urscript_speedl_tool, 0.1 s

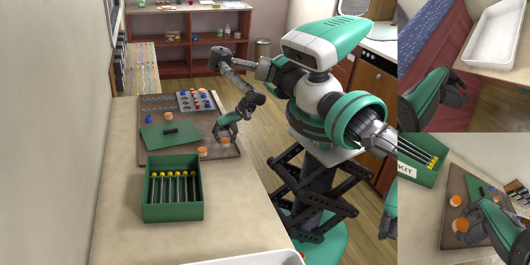R 109 709 1050, 1 100 -1, -97 1 23, 35, tips 15 21 124, 24 69 125, 6 71 125, -10 40 62, -21 39 56. L 425 575 475, 0 100 0, 52 0 86, 4, tips 15 -33 124, 16 -61 125, 6 -43 74, -10 -40 66, -21 -39 60. Base. Camera 779, 0 54 84, 100 0 0

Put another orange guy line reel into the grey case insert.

speedl(in_tool([-0.129, 0.161, -0.063, -0.01, -0.01, 0.18]), a=5) # right
rq_move(203) # right
set_thumb([0.000, 0.000, 0.000]) # right
set_index([0.000, 0.000, 0.000]) # right
set_middle([0.000, 0.000, 0.000]) # right
set_ring([0.001, -0.001, -0.017]) # right
set_little([-0.006, 0.001, -0.016]) # right
speedl(in_tool([0.000, 0.000, 0.000, 0.00, 0.00, 0.00]), a=5) # left
rq_move(244) # left
set_thumb([0.000, 0.000, 0.000]) # left
set_index([0.000, 0.000, 0.000]) # left
set_middle([0.000, 0.000, 0.000]) # left
set_ring([0.000, 0.000, 0.000]) # left
set_little([0.000, 0.000, 0.000]) # left
set_base([0.000, 0.000, 0.00])
